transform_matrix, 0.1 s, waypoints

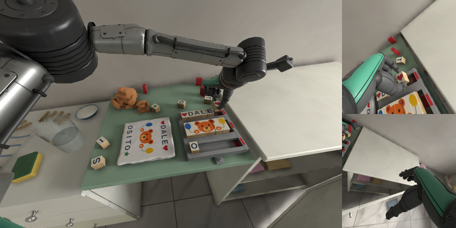R 353 -408 312, 0 0 -100, 100 0 0, 96, tips 15 -12 123, 21 106 124, 4 106 125, -13 107 122, -28 104 102. L 593 -36 69, 1 0 -100, -93 -36 -1, 14, tips 15 -27 124, 15 -66 126, 7 -45 63, -10 -42 56, -22 -42 51. Base. Head 15 28. Camera 213 23 373, 68 22 -70, 24 -97 -7
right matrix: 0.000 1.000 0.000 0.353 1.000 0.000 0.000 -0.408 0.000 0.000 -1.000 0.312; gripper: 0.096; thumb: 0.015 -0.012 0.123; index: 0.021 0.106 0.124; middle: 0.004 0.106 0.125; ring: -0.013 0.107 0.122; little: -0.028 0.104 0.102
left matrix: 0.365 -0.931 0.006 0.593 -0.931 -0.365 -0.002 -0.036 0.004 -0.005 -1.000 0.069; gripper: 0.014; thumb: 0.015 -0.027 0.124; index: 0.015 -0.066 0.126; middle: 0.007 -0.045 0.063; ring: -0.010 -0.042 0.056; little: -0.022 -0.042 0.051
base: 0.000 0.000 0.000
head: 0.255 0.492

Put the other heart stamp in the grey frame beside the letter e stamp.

left matrix: 0.364 -0.931 0.005 0.593 -0.931 -0.364 -0.002 -0.037 0.004 -0.004 -1.000 0.054; gripper: 0.000; thumb: 0.016 -0.041 0.120; index: 0.017 -0.051 0.121
base: 0.000 -0.001 -0.001
head: 0.248 0.492
